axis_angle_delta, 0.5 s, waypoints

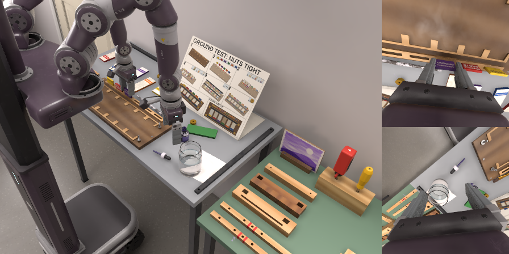R 239 -409 1004, 0 0 -100, 42 91 0, 94. L 371 27 880, -2 0 -100, 1 100 0, 47. Base. Camera -353 -1056 1828, 54 50 -68, 70 -72 2

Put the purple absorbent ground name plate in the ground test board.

right position: 0.0 0.0 0.0
left position: 0.0 -0.1 -0.3; gripper: 3.7
base: 0.0 0.0 0.0
